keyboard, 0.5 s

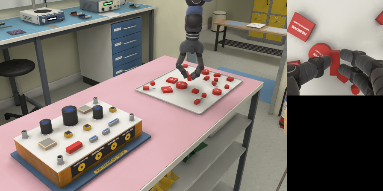R 221 548 1271, 0 100 0, 100 0 -6, 12, tips 0 -18 176, 15 16 177, -15 17 177. Base. Camera 616, 0 46 89, 100 0 0

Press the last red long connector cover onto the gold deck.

> a76 r39 s104 e9 x11
